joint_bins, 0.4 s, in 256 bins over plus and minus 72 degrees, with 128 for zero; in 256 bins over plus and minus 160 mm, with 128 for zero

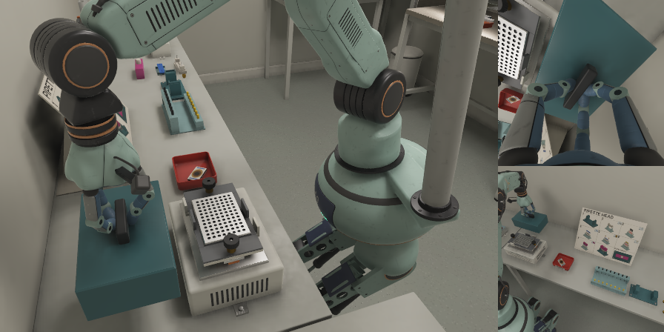R joints -31 26 74 -6 71 23, 478 282 193, 1 0 -100, 99 17 1, 9, tips 0 -17 145, 5 9 142, -5 9 141. Torso joints 192. Base. Camera 343 715 587, -12 -80 -59, -99 15 0

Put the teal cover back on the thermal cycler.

125 104 154 127 126 131 58 128 128 128 128 128 128 128 128 128 128 128 128 128
